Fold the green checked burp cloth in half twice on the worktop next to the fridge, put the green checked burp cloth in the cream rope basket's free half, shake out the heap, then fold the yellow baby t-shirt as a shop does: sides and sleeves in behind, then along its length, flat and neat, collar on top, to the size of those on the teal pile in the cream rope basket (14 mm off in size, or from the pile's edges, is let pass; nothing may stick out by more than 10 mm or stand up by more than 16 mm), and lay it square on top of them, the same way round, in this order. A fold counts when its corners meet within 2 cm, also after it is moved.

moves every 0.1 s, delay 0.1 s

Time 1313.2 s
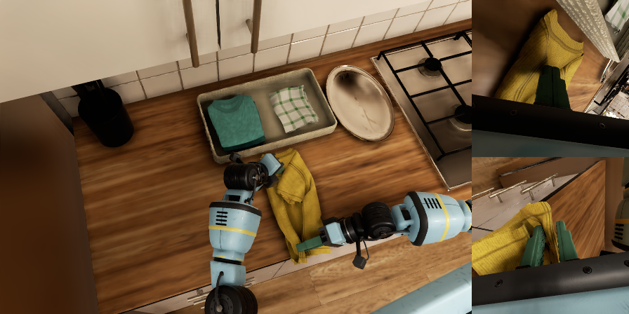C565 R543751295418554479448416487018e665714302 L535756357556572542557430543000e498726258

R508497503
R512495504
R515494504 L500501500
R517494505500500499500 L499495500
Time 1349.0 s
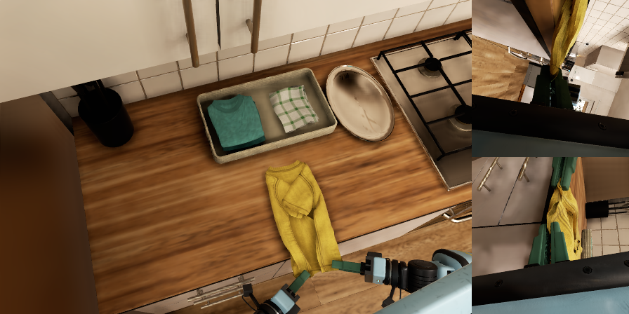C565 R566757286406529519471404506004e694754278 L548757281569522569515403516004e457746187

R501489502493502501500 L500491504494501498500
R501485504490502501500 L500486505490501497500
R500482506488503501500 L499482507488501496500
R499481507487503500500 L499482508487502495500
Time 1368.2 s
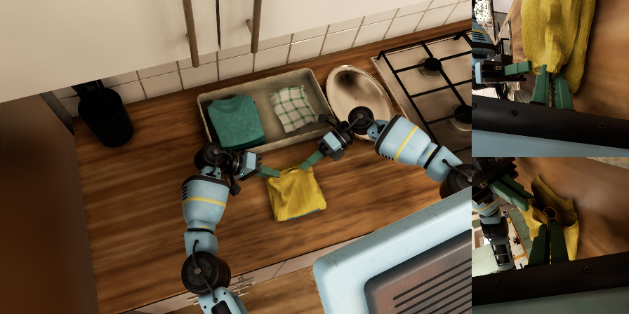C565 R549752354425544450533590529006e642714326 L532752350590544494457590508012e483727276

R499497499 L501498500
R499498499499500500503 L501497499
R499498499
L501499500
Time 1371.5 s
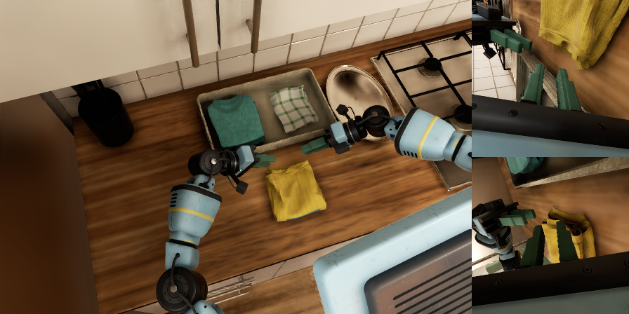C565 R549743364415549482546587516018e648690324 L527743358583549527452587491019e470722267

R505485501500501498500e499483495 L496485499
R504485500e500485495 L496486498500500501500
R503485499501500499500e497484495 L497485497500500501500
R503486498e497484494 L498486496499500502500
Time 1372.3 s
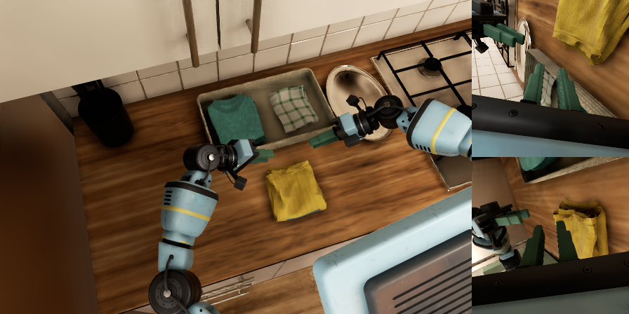C565 R553730364417553484551585516018e648677319 L525730356581552528448585489019e467715265

L499498499
R501499500
hold
R500500500
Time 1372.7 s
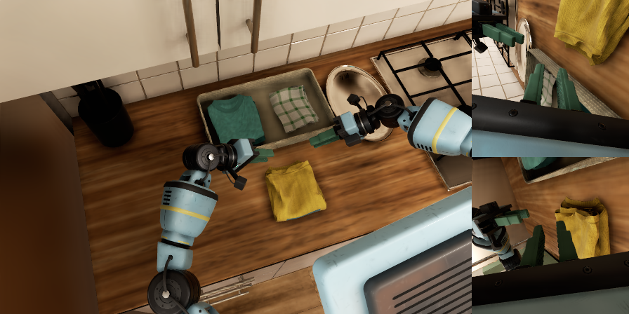C565 R553729363417553484551585516018e648675318 L524729356580553528448585489019e467714265

B499500500
L500500500 B490502500
B476505501
B461507501
B453509501
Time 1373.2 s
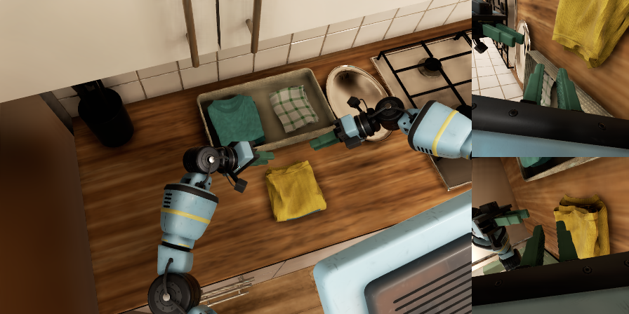C565 R553730360417553483551585515018e648676314 L525730352580553527448585489019e468714260

B453509501
B462507501
B477504501
hold
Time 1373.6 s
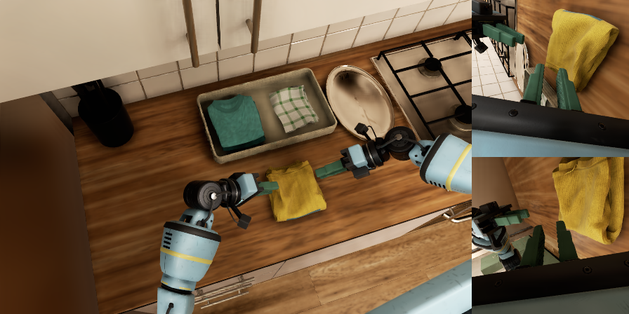C565 R555728338417553484551585517018e650675294 L526729330580553528448585489019e469714240

hold
hold
hold
hold
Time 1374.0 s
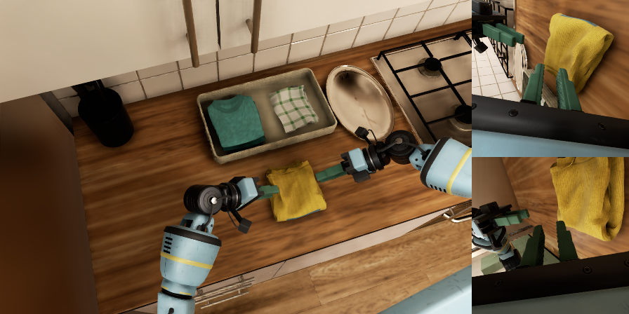C565 R555729337417553484551585516018e650675292 L526730329580553528448585489019e470714238

hold
hold
R504499501503498501500 L500500501499500501503
R508496500507496502500 L500500500499500503505
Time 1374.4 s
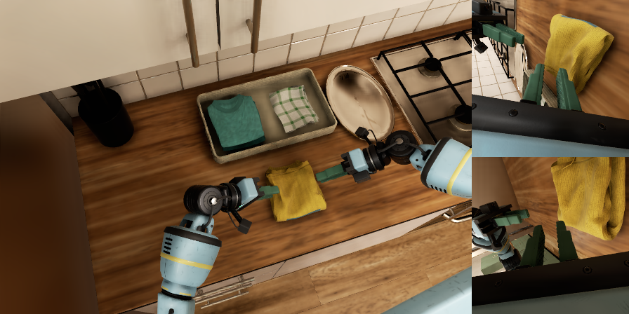C565 R555729337417553484551585516018e650675292 L526729329580553528448585489019e470714238

R512494500511494502500 L501500500498501505500
R515493499514492503500 L501500501497501506503
R516494499515492503500 L501500501497501507500
R516494498515492503500e524504499 L501501501497501507503
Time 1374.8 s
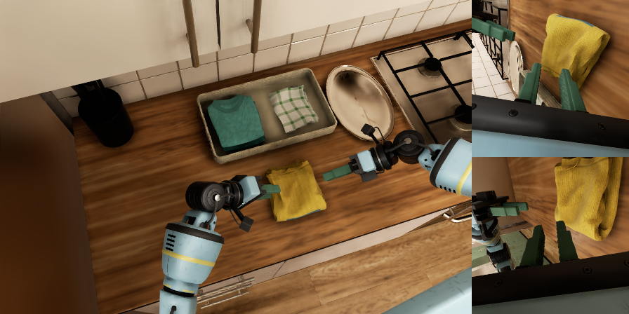C565 R560727337416552484545582534018e656675292 L526729329577559526442581487027e471711240

R515494497515492504500 L501501501498501506500
R515495497515492504500 L502501501498501506503
R514495496515491503500e520505498 L502501501497501507500
R514496496514491503500e521508498 L502501501497501507503
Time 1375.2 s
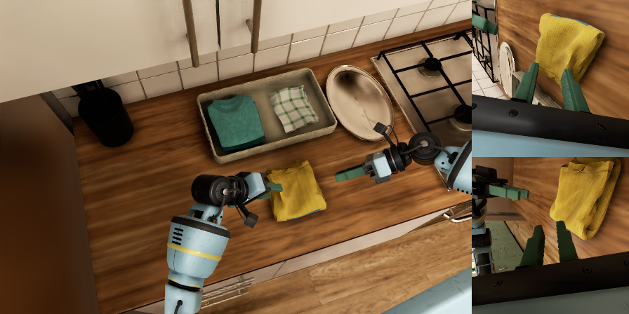C565 R566724336415551486535574557018e666676291 L527730330571567522435574485033e474707243

R513498495514492503500e520508498 L503501501497501507500
R513498494515493502503e521508497 L503502501497501507504
R513498494516493502500e522509496 L504502501497501507500
R513498493515493502500e521508495 L504502502497500507503
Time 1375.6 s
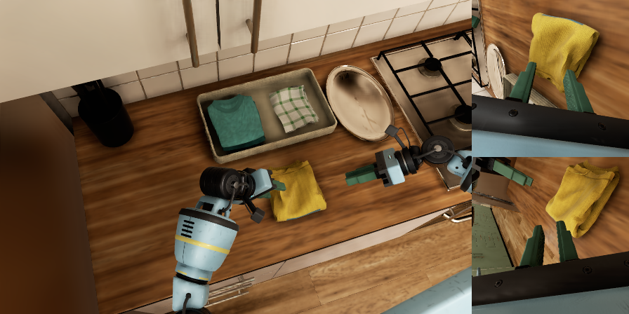C565 R572723334415551488524560576022e675680290 L528730330564575518427566483040e478704246

R514498493515494501500e521505493 L505503502497499508500
R514499492516494501500 L505502502498499508504
R513499490516494501500 L505503502498500508500
R513499490516494501500e521509492 L506504502497500508504
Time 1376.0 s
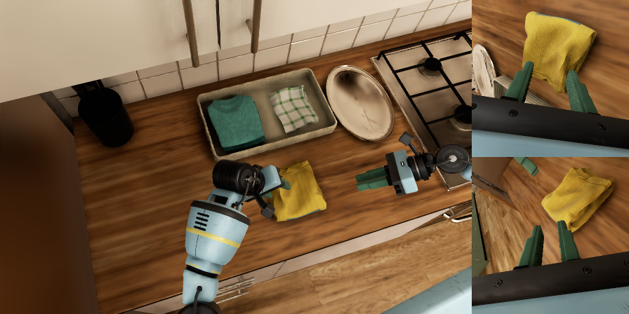C565 R578722331414551491515540591021e685682287 L530731331554583515420556480047e483700249

R512499490516493501500 L506504502497500508500
R511500489516493501503 L506503503498500508503
R509499488516494501500 L506503502498500508500
R507499488516494501500 L506503502497499508503
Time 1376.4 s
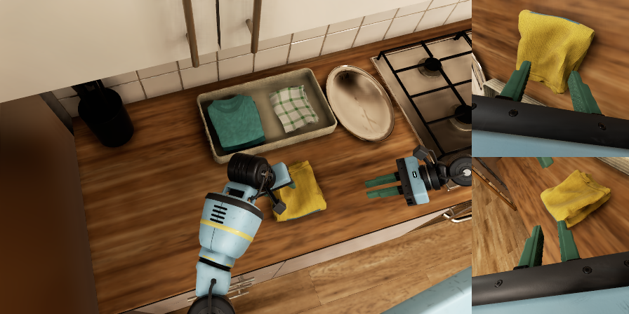C565 R583722327414551495506519598021e693685283 L532733332545588512414547478054e489697252

R506500488515493501500 L506503502497499508500
R505502488515493500500e511509495 L505504502497498508503
R504503487516494498500e510508495 L505503502497498508500
R504504486516494498503e510503493 L505503502498498509503
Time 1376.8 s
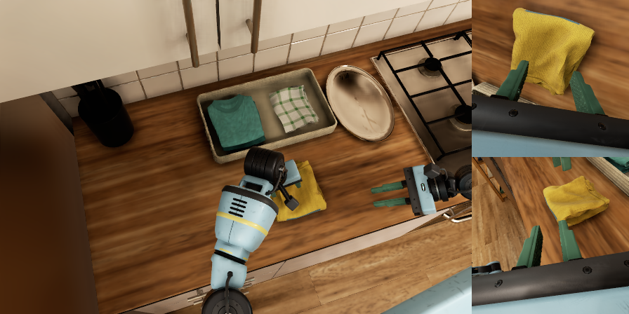C565 R587722321414551500495492600024e699688280 L535735333533594508409534474060e496695255

R504505486516493498500 L506503502498497508500
R504507487516493498500 L505503502497497508503
R504508487515493498500e508507495 L505503502497498508500
R504508487515493499500e509510495 L505503502497497509503
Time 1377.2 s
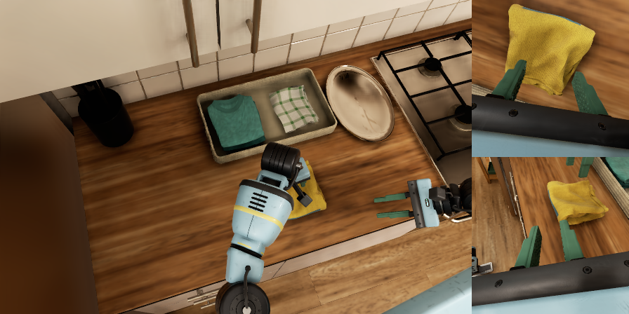C565 R588724315415553504485468593027e703689277 L537736334520598505407521470066e504693257

R504509487515493499500e509507494 L505503502497497509500
R504509487516493498503e509507494 L504502502498498508503
R503509487516494498500e509508494 L503503502498498508500
R503509487516494498504e508507494 L503503501498497508500
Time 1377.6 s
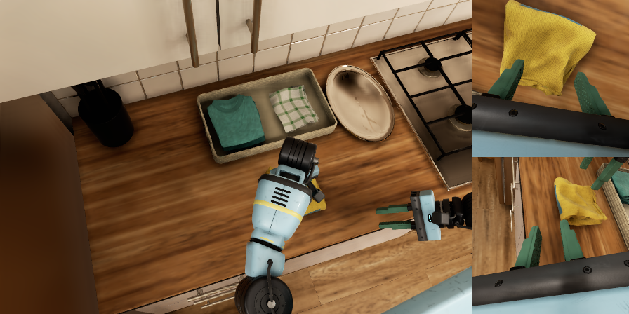C565 R590728309416553508474447581028e707692274 L540737335507600502406508465072e514692260

R503509487515493498500e506506495 L504503501498497505500
R502510487515492497500e504507497 L503502501499498501505
R500511487515492496500 L503504501500498500500
R499511487515493496504 L503503502500498500500
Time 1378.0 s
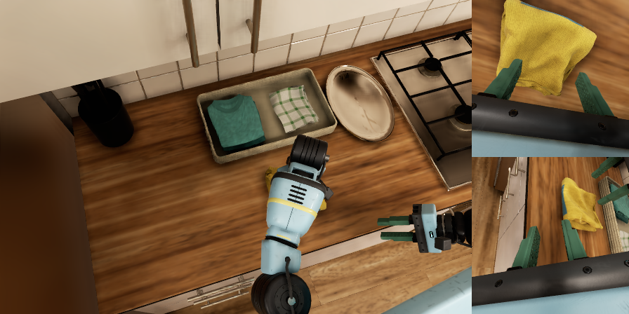C565 R591731304416553512466432566032e710695272 L541738335500600499408500462077e522693261

R498511486515493497500 L504503502500498500500
R497512486515492497500e500507502 L504503501500498500504
R496513487515492496500e499508504 L502504501500497500500
R495513487515493497503 L502504502
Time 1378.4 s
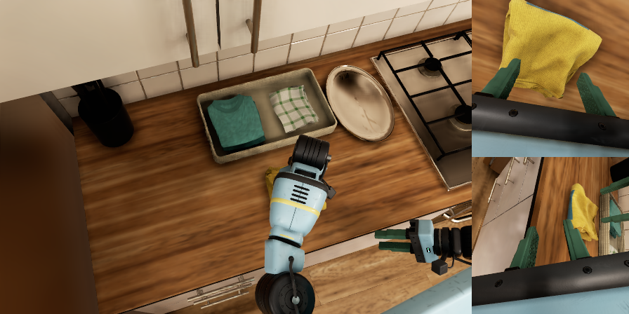C565 R590737297418555515455421541036e711697272 L543740336500600499409500459081e524695262

R495512488514494498500 L502503502500498500500
R496511489512494498500 L502503500500498500503
R496508492509495498500 L501502500
R497505495506497498500
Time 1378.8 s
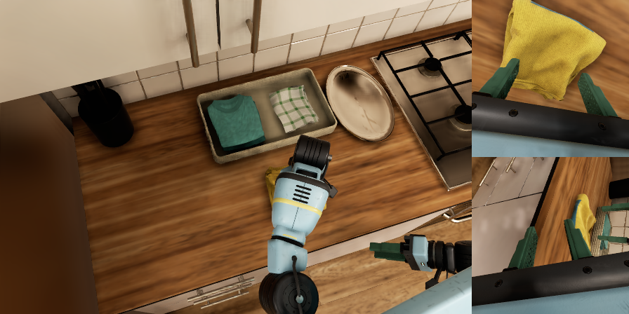C565 R589742292418554518449416519039e710700274 L543741336500600499410500455084e526695262

R499503497 L500501500
R500501499
hold
hold
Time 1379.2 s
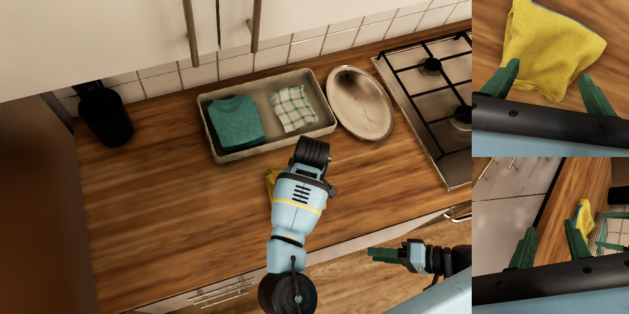C565 R588744290418555519447416513039e709700275 L543742336500600500411500455084e525696262

L501501501500500500497
L503503502500500500494
L504505502
L503506502500499500496
L502507502
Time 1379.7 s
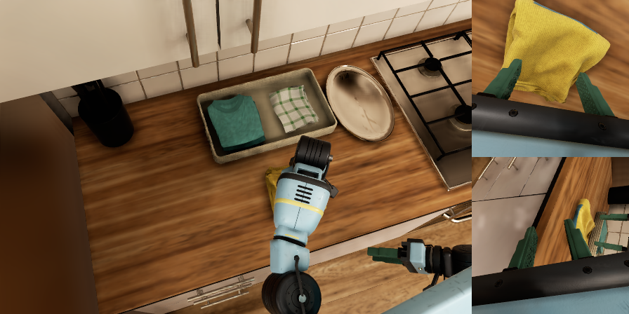C565 R588744290418555519447416513039e709700275 L544743337500600499411500455078e528697262

L502507502501500500496
L502506501
L501506501
L500507500
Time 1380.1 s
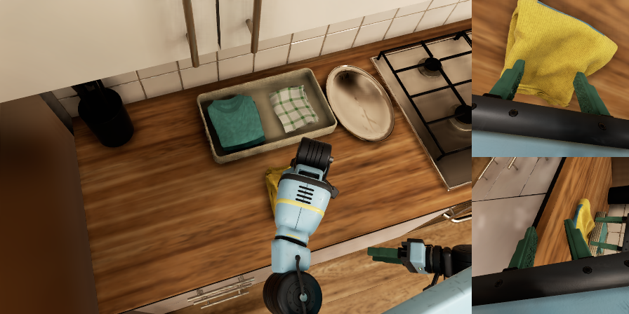C565 R588744290418555519447416513039e709700275 L545746338500600500411500455070e528698262

L500507500500500500504
L499506500
L499506499500500500503
L498507499
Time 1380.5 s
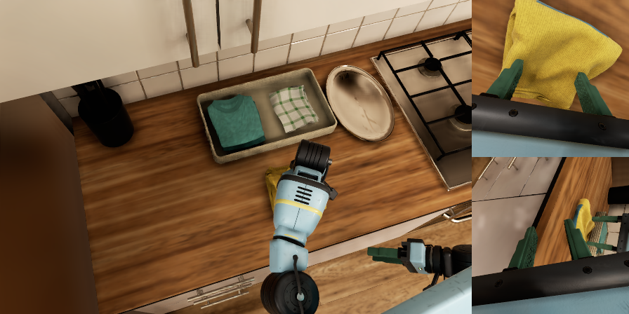C565 R588744290418555519447416513039e709700275 L545749338500600500411500455074e527699263

L497507499500500500504
L497507499
L498507499500500500503
L498507499
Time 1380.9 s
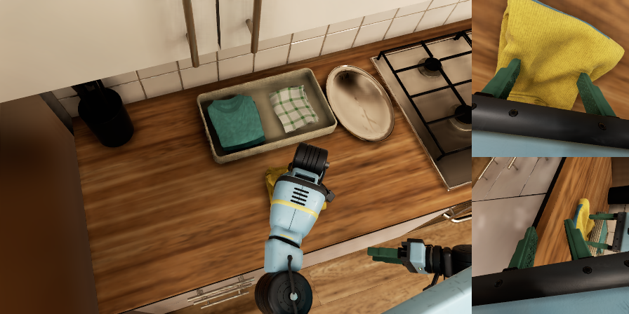C565 R588744290418555519447416513039e709700275 L544751337500600500411500455081e524700263

L498506499500500500503
L499506499
L499505499
L499504500
